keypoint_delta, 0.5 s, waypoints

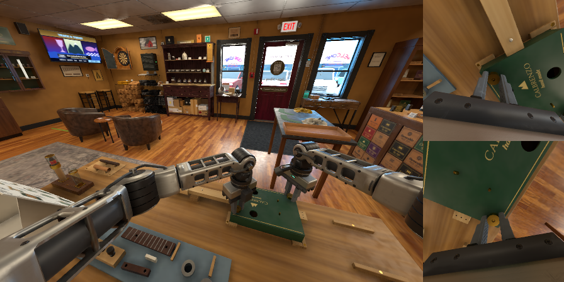R 321 451 414, 0 100 0, -37 0 93, 23. L 95 449 356, 0 100 -1, 87 0 50, 24. Base. Camera 515, 0 44 90, 100 0 0

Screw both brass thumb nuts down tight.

R499500500458500513541500488 L500500500493500457507501543 B500500500
